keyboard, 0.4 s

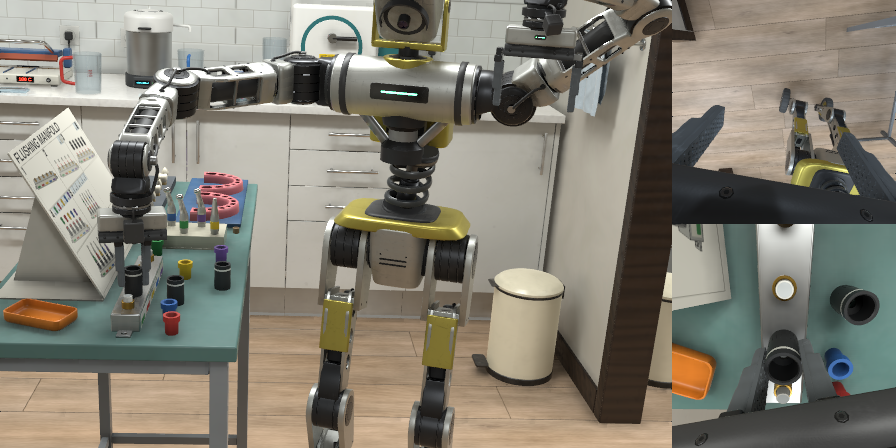R -321 563 1406, 0 100 0, 96 0 29, 29. L 341 236 1457, 0 100 0, -96 0 27, 110. Base. Camera 626, 1 30 95, 100 -5 0

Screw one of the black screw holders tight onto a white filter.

R> a1 e1 z11
